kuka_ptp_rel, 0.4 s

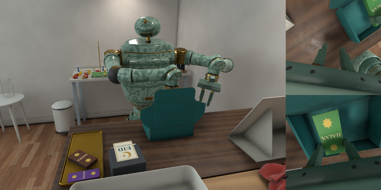R joints 96 5 -82 76 119 -117 107, 549 19 97, 1 -1 -100, 3 -100 1, 51. L joints 93 49 -72 102 122 -104 39, 553 205 141, 10 -26 -96, -71 -69 11, 32. Torso joints 207. Base. Camera 1383 -303 518, -92 19 -34, 21 98 0

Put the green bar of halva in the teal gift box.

R: PTP_REL {A1 -6.00, A2 -2.62, A3 -1.28, A4 -4.00, A5 -8.57, A6 5.49, A7 -4.25}
R: GRIP(45.4)
L: PTP_REL {A1 -0.05, A2 0.14, A3 0.05, A4 0.08, A5 0.01, A6 0.05, A7 -0.08}
